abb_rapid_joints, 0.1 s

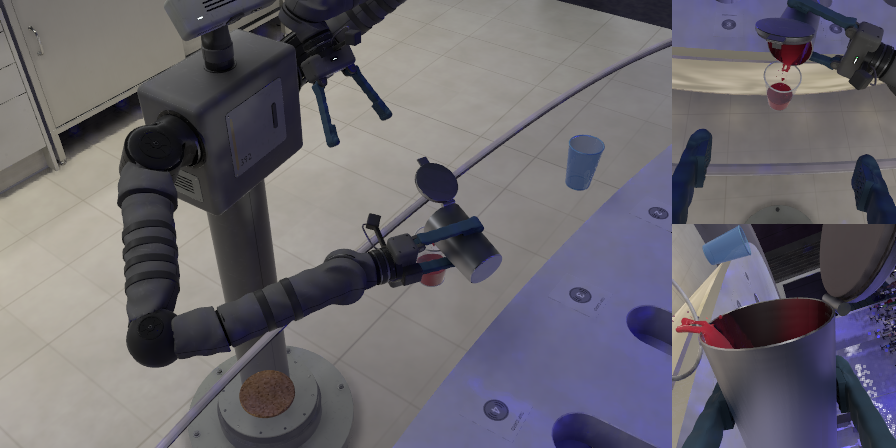R joints 61 48 -68 111 -127 10 -66, 616 -21 164, 56 83 -3, 16 -7 99, 79. L joints 133 32 -78 142 -113 105 -115, 332 49 280, 62 -17 -77, -26 -96 0, 124. Camera 989 -936 1063, -45 61 -66, 82 57 -4
T_ROB_R: MoveAbsJ [61.2,48.1,-68.5,111.2,-127.3,9.6,-65.7], vmax, fine, tool0;
T_ROB_R: g_MoveTo 78.9;
T_ROB_L: MoveAbsJ [133.0,32.1,-77.7,141.7,-113.0,105.5,-114.6], vmax, fine, tool0;
T_ROB_L: g_MoveTo 124.0;

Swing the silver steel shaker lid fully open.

T_ROB_R: MoveAbsJ [61.3,48.2,-68.5,111.2,-127.3,9.7,-65.7], vmax, fine, tool0;
T_ROB_R: g_MoveTo 55.4;
